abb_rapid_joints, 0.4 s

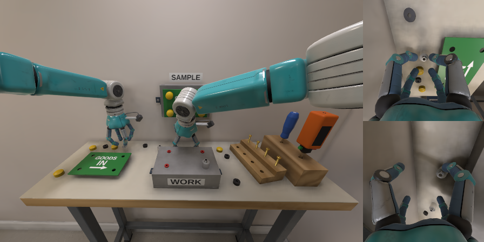R joints 73 6 -84 46 -126 57 113, 610 -18 56, 47 -1 -88, -62 71 -34, 96, tips 0 -55 123, 54 0 123, 0 55 124, -54 0 123. L joints 69 24 -73 31 -96 73 -116, 605 253 49, 0 0 -100, -71 -70 0, 34, tips 0 24 123, 24 0 123, 0 -24 123, -24 0 123. Torso joints 569. Base. Head 0 25. Camera 169 0 346, 91 0 -42, 0 -100 0
T_ROB_R: MoveAbsJ [73.2,6.5,-84.0,46.2,-126.4,57.3,112.8], vmax, fine, tool0;
T_ROB_R: g_MoveTo 96.1;
T_ROB_R: Set_thumb [0.0,-54.8,123.3];
T_ROB_R: Set_index [54.0,0.0,123.4];
T_ROB_R: Set_middle [0.0,54.7,123.5];
T_ROB_R: Set_ring [-53.9,0.0,123.5];
T_ROB_L: MoveAbsJ [69.2,23.6,-73.3,30.6,-96.1,72.6,-116.1], vmax, fine, tool0;
T_ROB_L: g_MoveTo 34.2;
T_ROB_L: Set_thumb [0.0,23.8,122.9];
T_ROB_L: Set_index [24.3,0.0,122.7];
T_ROB_L: Set_middle [0.0,-23.8,122.6];
T_ROB_L: Set_ring [-23.9,0.0,123.0];
Set_torso [569.3];
Set_base [0.0,0.0,0.0];
Set_head [0.0,25.0];

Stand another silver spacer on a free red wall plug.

T_ROB_R: MoveAbsJ [72.9,8.4,-84.6,51.4,-127.8,58.8,116.2], vmax, fine, tool0;
T_ROB_R: g_MoveTo 96.4;
T_ROB_R: Set_thumb [0.0,-54.5,123.2];
T_ROB_R: Set_index [54.1,0.0,123.3];
T_ROB_R: Set_middle [0.0,54.5,123.4];
T_ROB_R: Set_ring [-54.1,0.0,123.3];
T_ROB_L: MoveAbsJ [67.9,27.8,-73.9,39.8,-97.0,72.7,-110.9], vmax, fine, tool0;
T_ROB_L: g_MoveTo 34.4;
T_ROB_L: Set_thumb [0.0,23.9,122.9];
T_ROB_L: Set_index [24.4,0.0,122.6];
T_ROB_L: Set_middle [0.0,-23.9,122.6];
T_ROB_L: Set_ring [-23.6,0.0,123.1];
Set_base [9.0,0.0,0.0];
Set_head [-0.1,25.0];
